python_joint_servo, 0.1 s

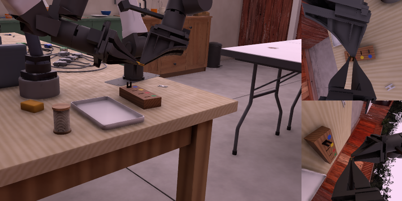R joints 81 8 138 -35 131 75, 206 135 99, 75 60 -28, -11 54 84, 1. L joints 9 -25 138 53 58 56, 221 152 102, 12 -55 -83, -65 58 -48, 13. Camera 743 -466 258, -59 75 -31, 78 63 3
right.servo_j([1.419, 0.141, 2.416, -0.604, 2.283, 1.314])
right.gripper.move(0.001)
left.servo_j([0.158, -0.434, 2.414, 0.917, 1.019, 0.983])
left.gripper.move(0.013)

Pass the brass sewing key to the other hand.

right.gripper.move(0.000)
left.servo_j([0.159, -0.434, 2.414, 0.917, 1.016, 0.986])
left.gripper.move(0.030)
